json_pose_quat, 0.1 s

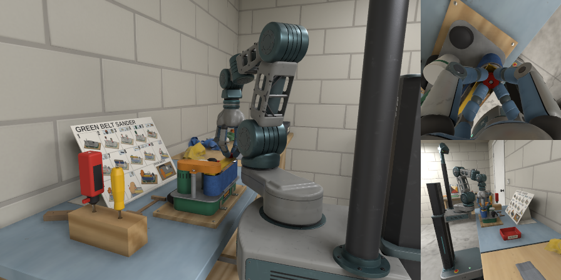R 283 -287 161, 0 0 -100, -96 28 0, 20, tips 0 -19 156, 20 0 157, 0 20 157, -20 0 156. Base. Camera 64 668 370, 29 -94 -17, -95 -30 1
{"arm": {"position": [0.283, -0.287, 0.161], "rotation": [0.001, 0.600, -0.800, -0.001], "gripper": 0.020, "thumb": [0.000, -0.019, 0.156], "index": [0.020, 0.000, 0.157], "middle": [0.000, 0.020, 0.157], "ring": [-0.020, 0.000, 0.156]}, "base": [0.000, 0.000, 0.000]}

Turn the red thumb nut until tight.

{"arm": {"position": [0.283, -0.287, 0.163], "rotation": [-0.001, 0.687, -0.726, -0.001], "gripper": 0.024, "thumb": [0.000, -0.022, 0.156], "index": [0.023, 0.000, 0.157], "middle": [0.000, 0.023, 0.157], "ring": [-0.023, 0.000, 0.156]}}
